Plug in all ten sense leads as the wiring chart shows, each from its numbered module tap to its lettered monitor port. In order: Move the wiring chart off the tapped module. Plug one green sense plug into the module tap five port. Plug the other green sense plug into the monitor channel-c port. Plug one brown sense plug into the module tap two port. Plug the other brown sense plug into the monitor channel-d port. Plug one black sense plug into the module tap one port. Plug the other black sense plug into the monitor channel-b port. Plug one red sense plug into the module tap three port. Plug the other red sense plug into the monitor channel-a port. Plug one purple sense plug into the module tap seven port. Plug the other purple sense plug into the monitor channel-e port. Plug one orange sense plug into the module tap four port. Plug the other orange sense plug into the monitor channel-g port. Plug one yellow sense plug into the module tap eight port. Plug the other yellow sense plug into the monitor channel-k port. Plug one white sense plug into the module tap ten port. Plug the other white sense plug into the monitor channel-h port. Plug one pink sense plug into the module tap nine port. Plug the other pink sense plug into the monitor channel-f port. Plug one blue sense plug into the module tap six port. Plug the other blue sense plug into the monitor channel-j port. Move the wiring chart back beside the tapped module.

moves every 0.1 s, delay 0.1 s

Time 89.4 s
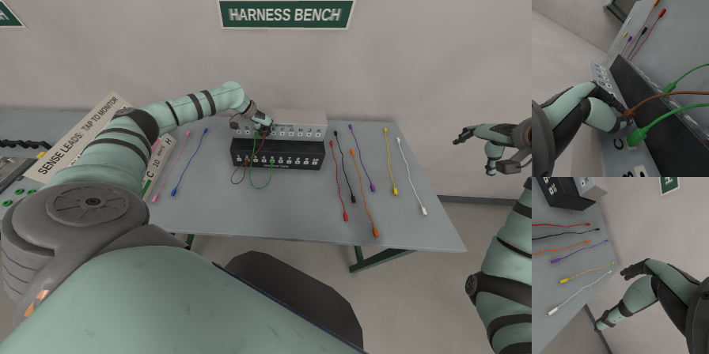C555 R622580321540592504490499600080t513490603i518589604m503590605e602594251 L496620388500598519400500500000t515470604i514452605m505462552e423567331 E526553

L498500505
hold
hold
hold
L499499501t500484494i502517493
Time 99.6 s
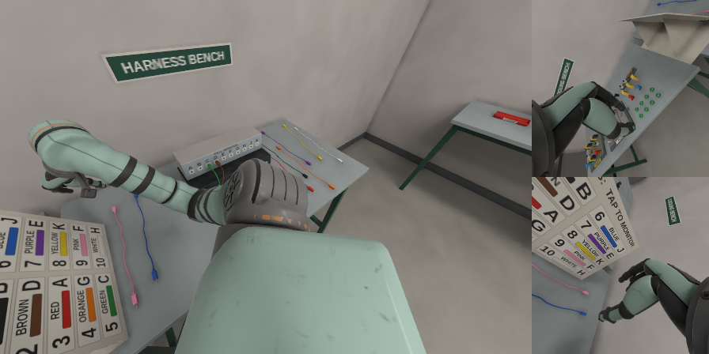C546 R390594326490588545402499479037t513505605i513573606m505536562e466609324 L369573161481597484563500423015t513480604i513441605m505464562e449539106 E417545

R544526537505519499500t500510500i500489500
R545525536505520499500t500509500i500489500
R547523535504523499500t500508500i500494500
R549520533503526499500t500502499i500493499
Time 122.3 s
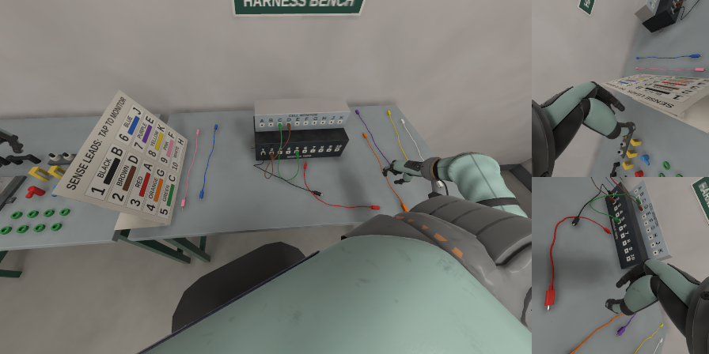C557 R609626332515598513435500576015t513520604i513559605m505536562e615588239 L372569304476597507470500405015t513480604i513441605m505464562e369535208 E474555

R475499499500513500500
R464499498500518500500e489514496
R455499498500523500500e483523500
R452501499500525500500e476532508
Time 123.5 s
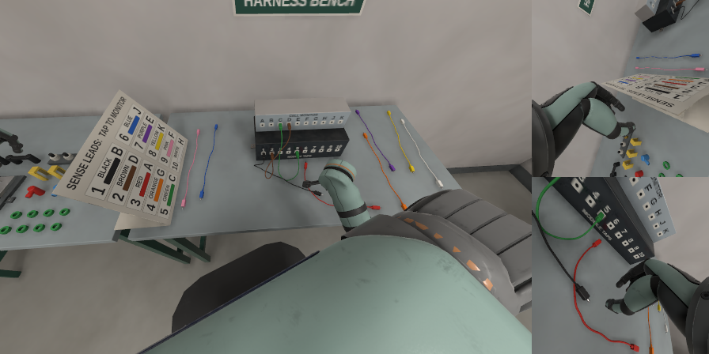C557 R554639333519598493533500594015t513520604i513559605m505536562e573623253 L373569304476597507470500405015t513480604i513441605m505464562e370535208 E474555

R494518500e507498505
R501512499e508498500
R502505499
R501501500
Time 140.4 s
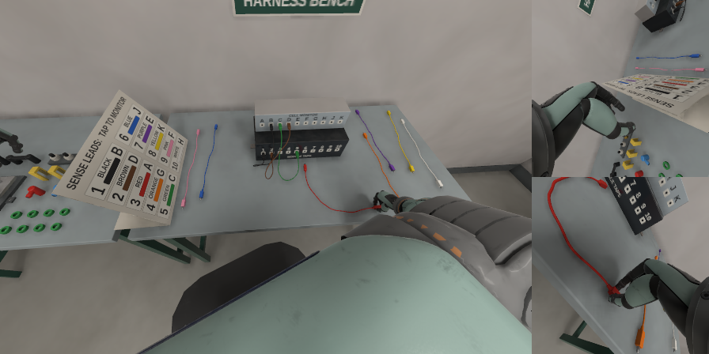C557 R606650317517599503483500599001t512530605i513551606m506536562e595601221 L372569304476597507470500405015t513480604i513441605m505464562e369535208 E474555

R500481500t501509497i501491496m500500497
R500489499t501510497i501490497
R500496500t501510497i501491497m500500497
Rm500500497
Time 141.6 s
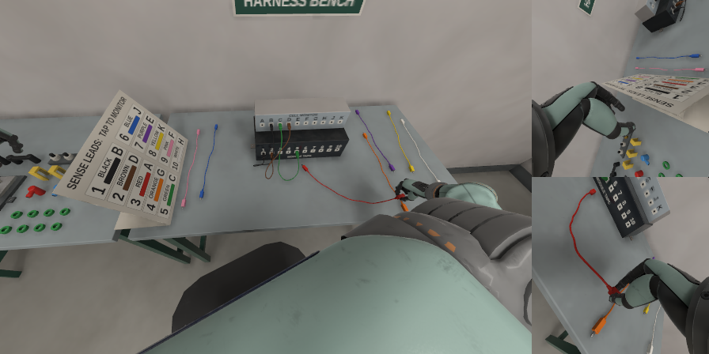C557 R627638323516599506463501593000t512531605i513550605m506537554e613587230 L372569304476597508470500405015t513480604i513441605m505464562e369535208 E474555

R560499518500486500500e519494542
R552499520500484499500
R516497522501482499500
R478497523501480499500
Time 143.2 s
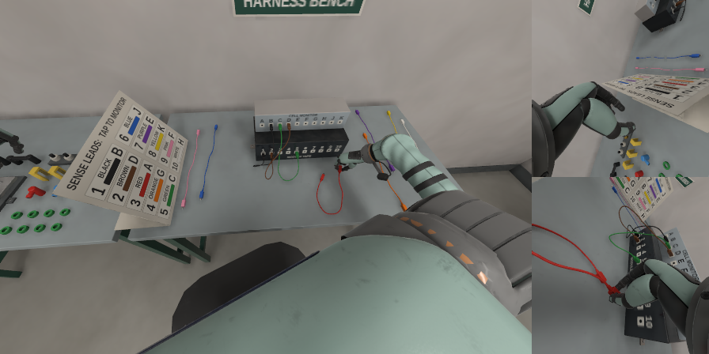C557 R567639351506599516404501529000t512531605i513550605m506538553e613594273 L372569304476597507470500405015t513480604i513441605m505464562e369536208 E474555

R438498513500487501500e478513539
R438498513500487501500e473514540
R438497512500487501500e470512540
R439497512500487501500e466510539
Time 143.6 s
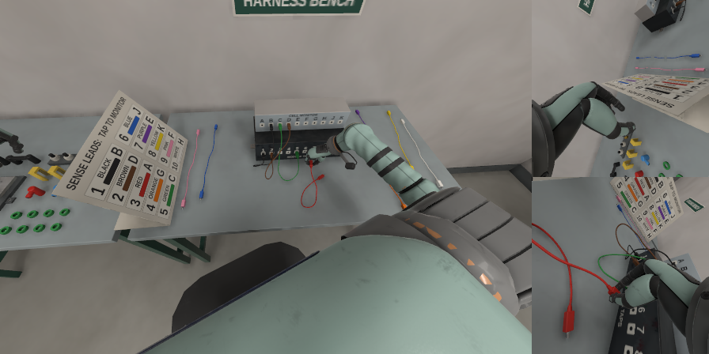C557 R540638357502599516400501509000t512531605i513550605m506538553e602599290 L372569304476597507470500405015t513480604i513441605m505464562e369535207 E474555

R445497511500488501500e465508535
R453498509500490501500
R468502509500494501500
R484506509501497501500
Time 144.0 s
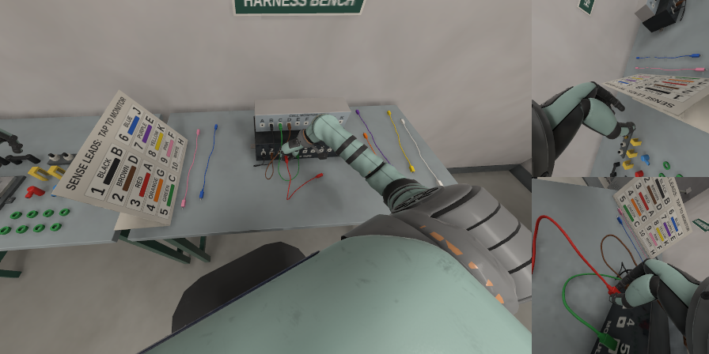C557 R520639362500599516400500495000t512531605i513550605m506538552e588601303 L373569304476597507470500405015t513480604i513441605m505464562e370535207 E474555

R494509509
R499509508
R500505505500500500500
R500501502
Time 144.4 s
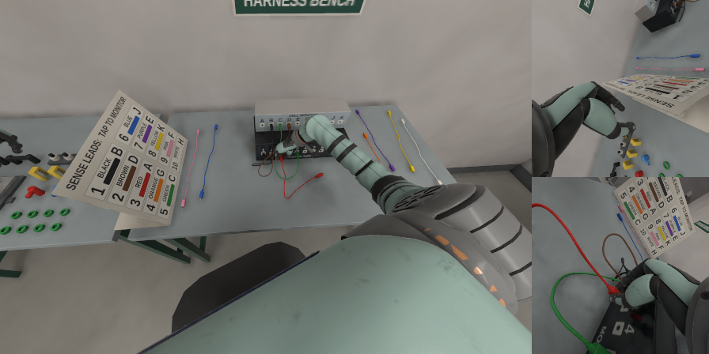C557 R518643366499599516400500493000t512531605i513550605m506538552e584602305 L373569304476597507470500405015t513480604i513441605m505464562e369535207 E474555

hold
hold
hold
hold
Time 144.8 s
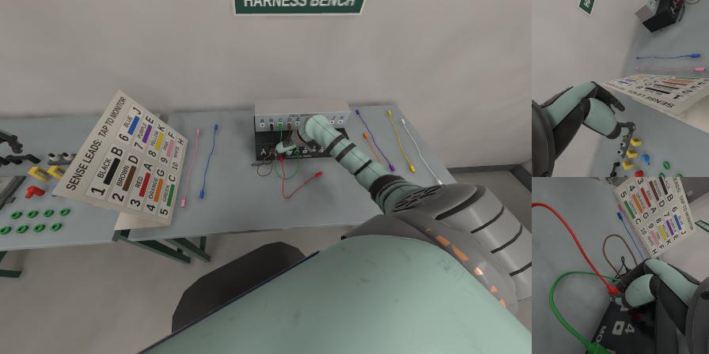C557 R518643366499599516400500493000t512531605i513550605m506538552e584602305 L373569304476597507470500405015t513480604i513441605m505464562e370535207 E474555

hold
R502499499
hold
hold
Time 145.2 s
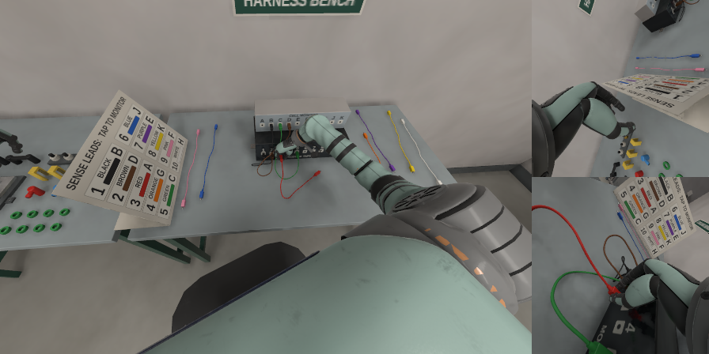C557 R518643366499599516400500493000t512531605i513550605m506538552e584602305 L373569304476597507470500405015t513480604i513441605m505464562e370535207 E474555

hold
R501498502500502500500
R501498505500504500500
R500498506500503500500
R500498506
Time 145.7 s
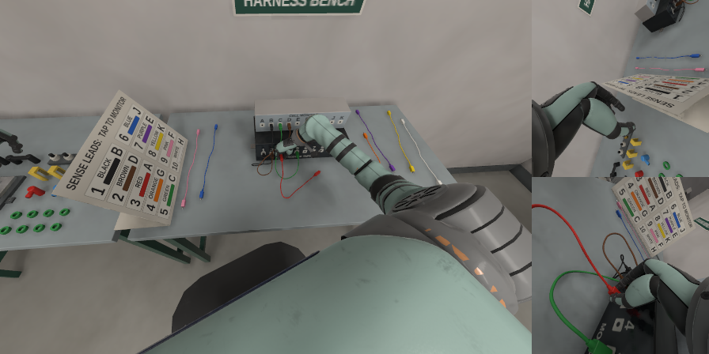C557 R518643367500599516400500497000t512531605i513550605m506538552e584602306 L373569304476597507470500405015t513480604i513441605m505464562e370535207 E474555

hold
R501498501
hold
hold
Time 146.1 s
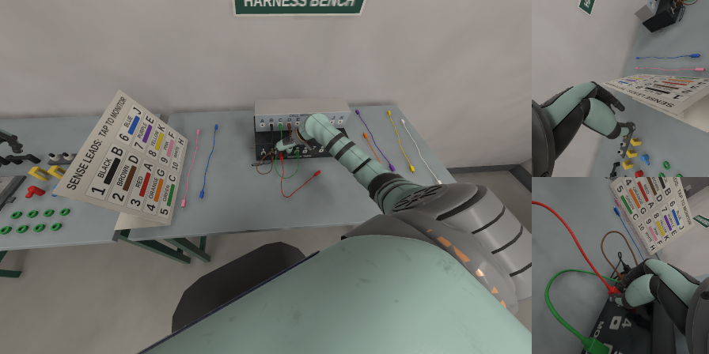C557 R518643369500599516400500497000t512531605i513550605m506538552e583602306 L373569304476597508470500405015t513480604i513441605m505464562e370535207 E474555

R501499503t503523490i504478490m500500501
R501499505t505532483i506469483
R501499506t505532482i506469482
R501499506t505532482
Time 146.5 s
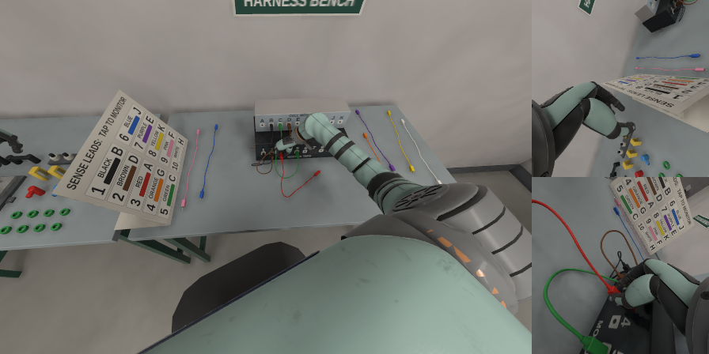C557 R518643370500599516400500497000t513532605i514550605m506538553e582602308 L373569304476597508470500405015t513480604i513441605m505464562e370535208 E474555

R502499507m500500499
R502500508
R502500508
hold
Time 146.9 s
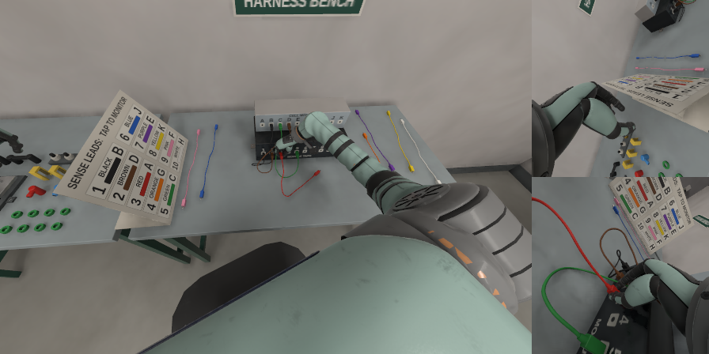C557 R518643372500599516400500497000t514532604i514550605m506538553e582601309 L372569304476597508470500405015t513480604i513441605m505464562e370536209 E474555

R503499506
R502498506
hold
R501499505
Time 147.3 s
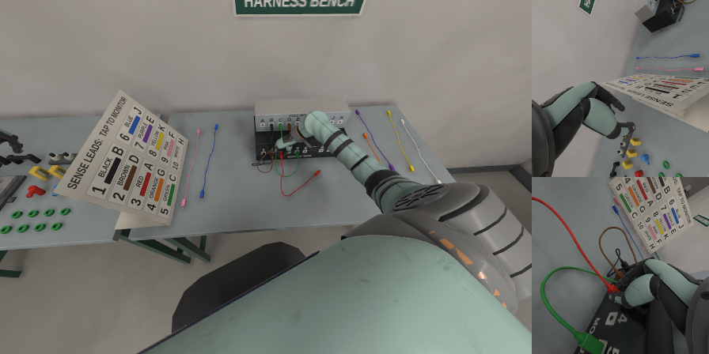C557 R518643372500599516400500497000t515533604i514550606m506537552e581601309 L373569304476597508470500405015t513480604i513441605m505464562e370535208 E474555

R502500506
hold
hold
R502499502
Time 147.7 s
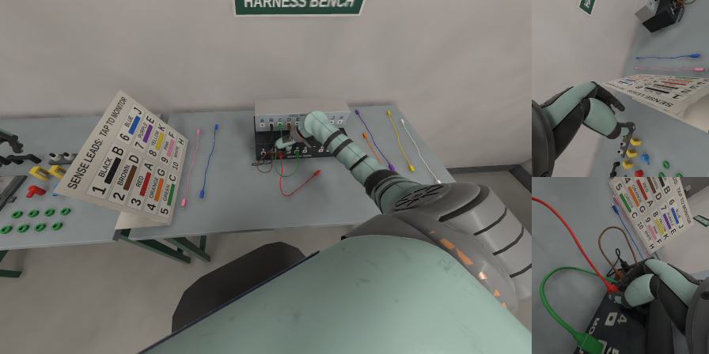C557 R518643372499599516400500497000t515533604i514550606m506537552e581601310 L373569304476597508470500405015t513480604i513441605m505464562e370536209 E474555

R502498499500500500500t501522489i503477488m500500503
Rt499503497i500494497m500500506
R502498500t499489500i499506500m500500507
Rt499487500i499508500m499501507
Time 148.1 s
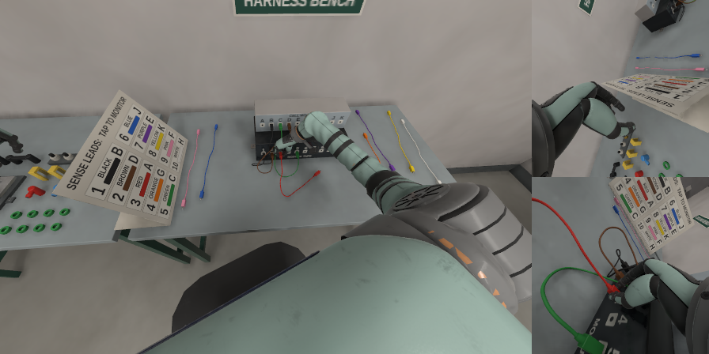C557 R518643371500599516400500496000t514531604i514551605m506537556e582601308 L372569304476597507470500405015t513480604i513441605m505464562e370535207 E474555

R501496499t499486501i499508500m499500507
R501484497t500493501i499505500
R501468495500502500500t500498500i499502500
R502452494500506500500t500501500i500499500m500500502e514485506
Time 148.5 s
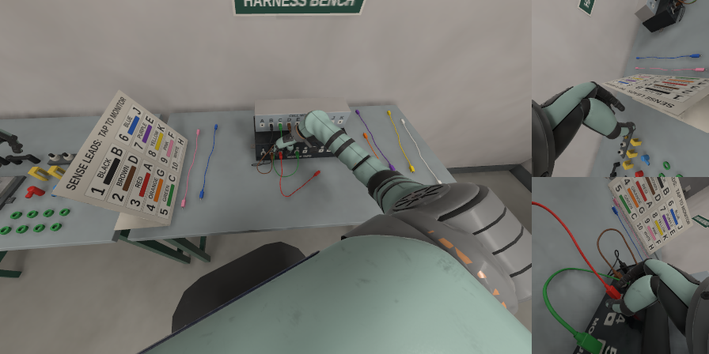C557 R518638370500599516400500497017t513519605i513560605m505537564e585599308 L373569304476597507470500405015t513480604i513441605m505464562e370535207 E474555

R505442494500510500500i500499500e517480507
R515442492501514500500m500500499
R527449488501517501500
R543468483500517501500
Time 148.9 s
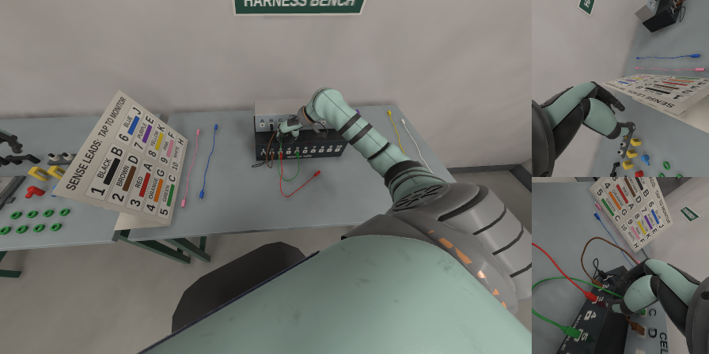C557 R525612366503598518402500518015t513520604i513559605m505537564e597589308 L373569304476597507470500405015t513480604i513441605m505464562e370535207 E474555

R555488479500516500500m500500499e541489462
R558504478500516500500e535499452
R555516479500517500500e526506448
R540534484500518499500e510519453
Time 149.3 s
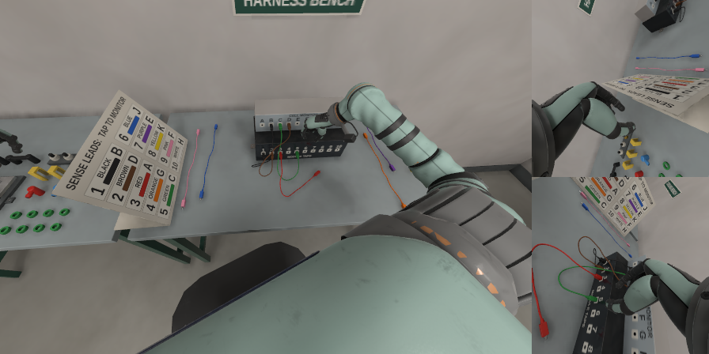C557 R546611359506598517408499539015t513520604i513559605m505537563e612587288 L373569304476597508470500405015t513480604i513441605m505464562e369535207 E474555

R524551491500518498500e494531461
R512558496500516498500e483536468
R505556497501513499500
R502544498501508499500
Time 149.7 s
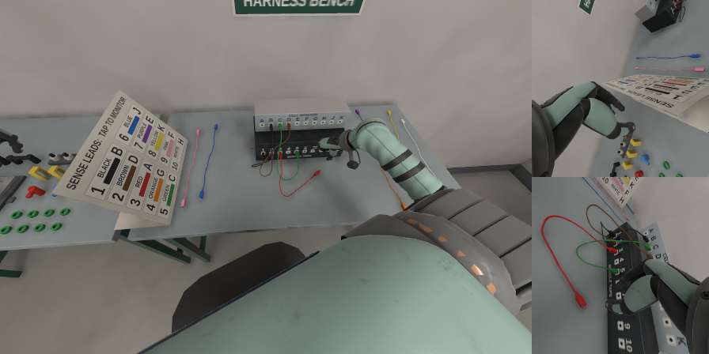C557 R555633356511598515421500561015t513520604i513559605m505537563e606601274 L372569304476597507470500405015t513480604i513441605m505464562e369535208 E474555

R501530498
R501516498
R501506498
hold
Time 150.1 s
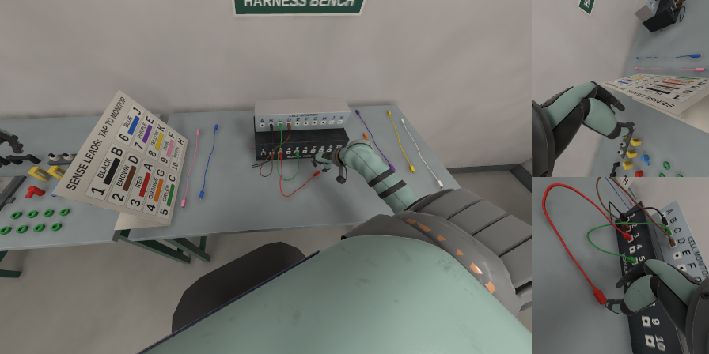C557 R556645355513598515424500564015t513520604i513559605m505537563e603605271 L372569304476597507470500405015t513480604i513441605m505464562e369535207 E474555

hold
hold
hold
hold
R501503499500505500500
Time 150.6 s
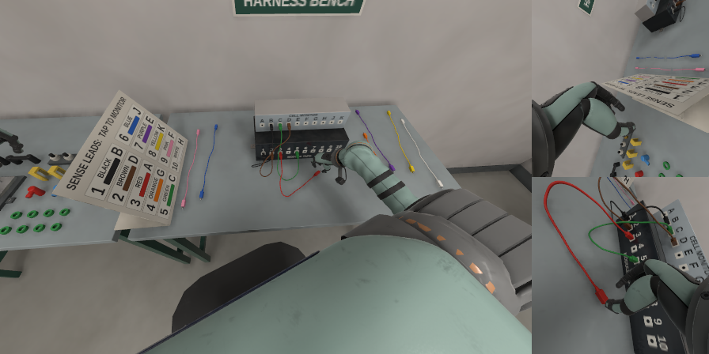C557 R556645355513598515424500564015t513520604i513559605m505537563e603605271 L372569304476597507470500405015t513480604i513441605m505464562e369535207 E474555

R500508500500509500500
R500511500500509500500
R500512500500508500500
R500511499500505500500
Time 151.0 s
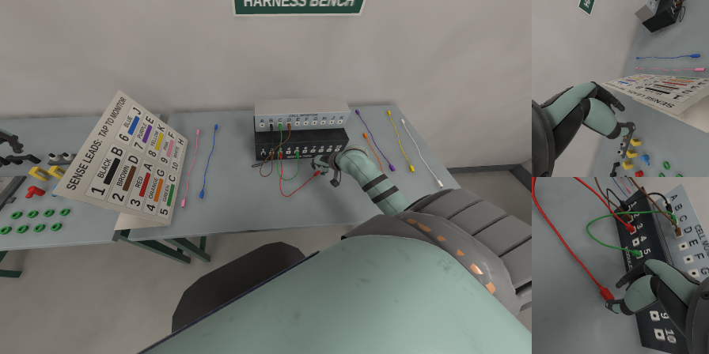C557 R556651356515598513433500574015t513520604i513559605m505537563e599609269 L372569304476597507470500405015t513480604i513441605m505464562e369535207 E474555

R500509499501502500500
R501505499
R501502499
hold
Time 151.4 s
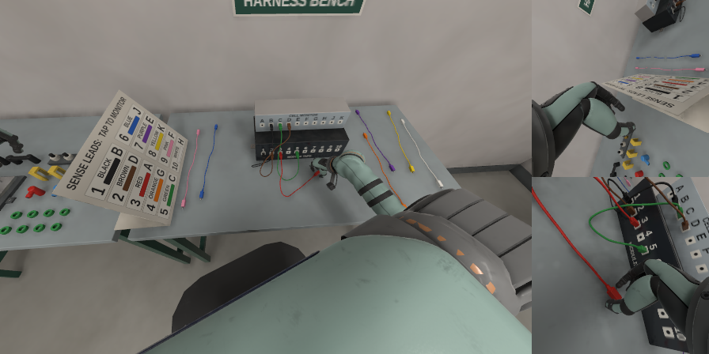C557 R556654356515598514434500575015t513520604i513559605m505537563e597610268 L372569304476597507470500405015t513480604i513441605m505464562e369535207 E474555

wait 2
R501499499t500505500i500495500
hold
R501499499i500495500
Rt500504500i500495500
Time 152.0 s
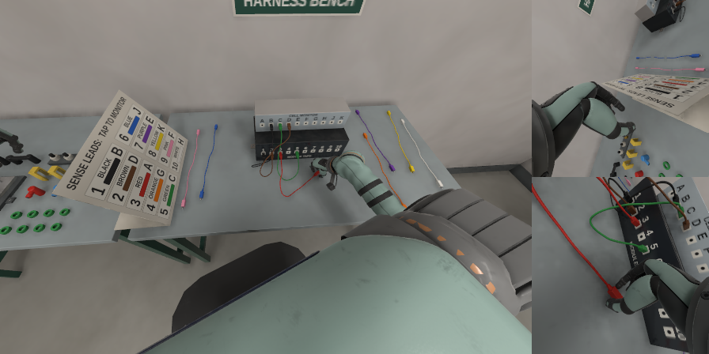C557 R556654356515598514434500575010t513523604i513555605m505537563e597611268 L372569304476597507470500405015t513480604i513441605m505464562e369535207 E474555

Rt500504500i500495500
Rt500504500i500495500
Rt500504500i501494500
R501498499t500505500i501494500
